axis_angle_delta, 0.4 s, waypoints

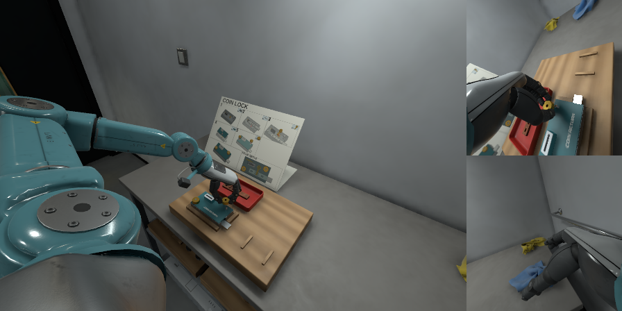R 425 -269 226, 36 77 -53, 92 -38 6, 96, tips 15 -12 123, 21 106 124, 4 106 125. L 365 454 105, 0 0 -100, -90 43 0, 17, tips 16 -31 124, 24 -63 125, 6 -63 124. Base. Head 55 34. Camera 124 73 570, 48 68 -55, 82 -58 0

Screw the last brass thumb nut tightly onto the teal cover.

right position: 0.0 0.0 0.0
left position: -0.5 -0.9 -0.7; rotation: 0.88 -0.09 0.47 0.1; gripper: 0.2; thumb: 0.1 -1.4 -0.4; index: -0.1 0.8 -0.2; middle: 0.0 0.7 -0.3
head: -0.1 0.0
